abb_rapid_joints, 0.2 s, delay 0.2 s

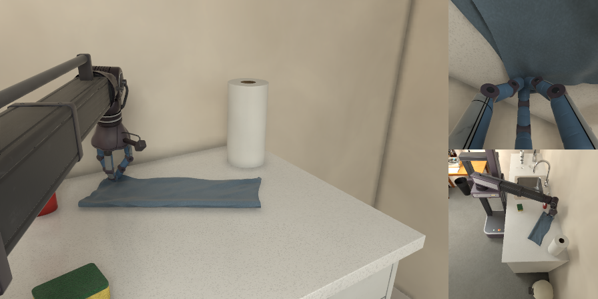R joints -64 212 211 3 -80 -118, 433 820 932, 3 18 -98, -100 -3 -4, 0, tips 0 -6 147, 7 5 148, -6 5 147. Torso joints 694. Camera 250 -27 1330, 48 80 -37, 86 -51 1
MoveAbsJ [-64.2,211.6,210.5,2.8,-80.0,-118.0], vmax, fine, tool0;
g_MoveTo 0.0;
Set_thumb [0.0,-6.4,146.9];
Set_index [6.6,4.6,147.6];
Set_middle [-6.3,4.7,147.4];
Set_torso [694.3];

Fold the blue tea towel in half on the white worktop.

MoveAbsJ [-65.0,234.0,232.9,-0.1,-89.8,-116.7], vmax, fine, tool0;
g_MoveTo 45.3;
Set_thumb [0.0,27.3,122.9];
Set_index [-33.8,-18.5,108.7];
Set_middle [31.0,-17.4,110.4];
